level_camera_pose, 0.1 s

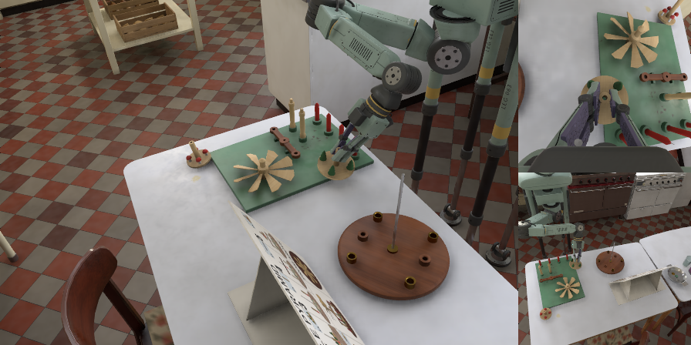R 140 743 946, -57 82 -1, -35 -23 91, 15. Base. Camera 846, -6 64 77, 100 9 0
R535686487443582499465477591015 B500500500

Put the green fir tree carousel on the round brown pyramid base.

R535682486443582499465477591007
